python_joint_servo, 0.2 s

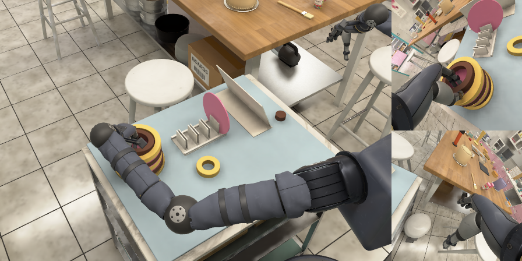R joints 85 43 -70 87 -120 79 -138, 660 -230 263, 0 0 -100, 100 0 0, 96, tips 15 -12 123, 21 106 124, 4 106 125, -13 107 122, -28 104 102. L joints 31 67 -7 61 92 -78 -56, 519 599 145, 6 -2 -100, -85 52 -6, 15, tips 15 -33 124, 24 -62 126, 7 -63 125, -10 -42 56, -22 -41 51. Torso joints 685. Base. Camera -323 652 1128, 64 -21 -74, -31 -95 0
right.servo_j([1.484, 0.743, -1.216, 1.521, -2.086, 1.380, -2.410])
right.gripper.move(0.096)
right.move_thumb(0.015, -0.012, 0.123)
right.move_index(0.021, 0.106, 0.124)
right.move_middle(0.004, 0.106, 0.125)
right.move_ring(-0.013, 0.107, 0.122)
right.move_little(-0.028, 0.104, 0.102)
left.servo_j([0.545, 1.163, -0.122, 1.058, 1.609, -1.359, -0.986])
left.gripper.move(0.015)
left.move_thumb(0.015, -0.033, 0.124)
left.move_index(0.024, -0.062, 0.126)
left.move_middle(0.007, -0.063, 0.125)
left.move_ring(-0.010, -0.042, 0.056)
left.move_little(-0.022, -0.041, 0.051)
torso.move(0.685)
base.move(0.000, 0.000, 0.000)

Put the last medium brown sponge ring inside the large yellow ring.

right.servo_j([1.484, 0.745, -1.216, 1.524, -2.085, 1.380, -2.409])
left.servo_j([0.596, 1.145, -0.143, 0.993, 1.606, -1.397, -1.008])
left.gripper.move(0.020)
left.move_thumb(0.015, -0.030, 0.124)
left.move_index(0.024, -0.065, 0.126)
left.move_middle(0.007, -0.066, 0.125)
left.move_ring(-0.010, -0.043, 0.056)
left.move_little(-0.021, -0.041, 0.051)
